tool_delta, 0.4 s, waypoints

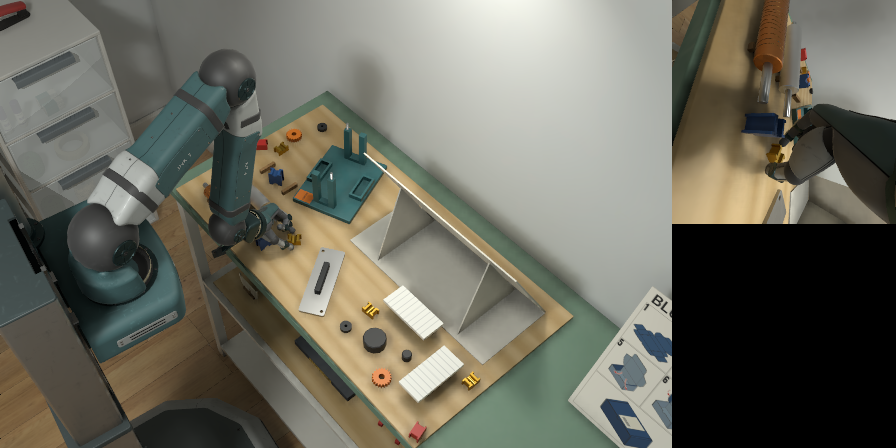R -140 1440 1103, 57 82 -3, 4 0 100, 19, tips 15 23 125, 15 70 125, 7 43 74. Base. Camera 1467, -2 78 62, 100 2 0

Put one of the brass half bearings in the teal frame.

R501500504500500500493t500505500i500496500m500500499 B500500500
